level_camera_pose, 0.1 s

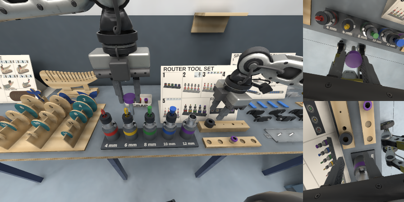R 266 306 280, -2 100 4, 6 4 -100, 42. L -60 177 215, 0 100 0, 100 0 7, 33. Base. Camera 463, 0 66 75, 100 0 0
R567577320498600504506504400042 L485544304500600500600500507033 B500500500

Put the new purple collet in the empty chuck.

R578581314499600502506502400042 L485544304500600500600500507023
